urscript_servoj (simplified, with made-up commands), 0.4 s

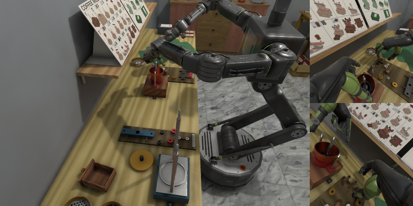R joints 111 47 -125 104 54 -31 63, 580 -174 174, 20 10 -98, 92 33 22, 45, tips 15 18 124, 23 77 125, 6 81 125, -10 40 66, -21 40 59. L joints 95 28 -98 75 114 -43 18, 584 3 219, -25 -43 -87, -86 51 0, 65, tips 15 8 124, 14 -101 125, 6 -44 68, -10 -43 59, -22 -40 54. Torso joints 357. Base. Camera 448 977 760, 11 -74 -66, -99 -14 0
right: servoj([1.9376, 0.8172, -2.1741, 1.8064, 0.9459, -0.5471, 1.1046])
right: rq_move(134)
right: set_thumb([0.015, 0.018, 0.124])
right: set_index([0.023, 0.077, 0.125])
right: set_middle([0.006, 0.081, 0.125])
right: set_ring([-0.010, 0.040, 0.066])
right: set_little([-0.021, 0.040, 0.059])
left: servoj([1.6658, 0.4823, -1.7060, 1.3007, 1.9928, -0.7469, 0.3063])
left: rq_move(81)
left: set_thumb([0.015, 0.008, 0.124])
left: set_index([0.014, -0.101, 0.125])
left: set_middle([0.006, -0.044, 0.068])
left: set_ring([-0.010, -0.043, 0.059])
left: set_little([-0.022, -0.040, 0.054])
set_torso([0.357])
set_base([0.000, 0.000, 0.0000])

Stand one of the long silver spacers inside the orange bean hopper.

right: servoj([1.8452, 0.5235, -2.1654, 1.4505, 1.3575, -0.6432, 0.8816])
right: rq_move(177)
right: set_thumb([0.015, 0.024, 0.124])
right: set_index([0.023, 0.068, 0.125])
right: set_middle([0.006, 0.070, 0.125])
left: servoj([1.8049, 0.7300, -1.8018, 1.6412, 1.7251, -0.6156, 0.4938])
left: set_thumb([0.015, 0.008, 0.125])
left: set_index([0.015, -0.102, 0.125])
left: set_middle([0.006, -0.043, 0.074])
left: set_ring([-0.010, -0.040, 0.066])
left: set_little([-0.021, -0.039, 0.059])
set_base([0.000, 0.000, 0.0004])
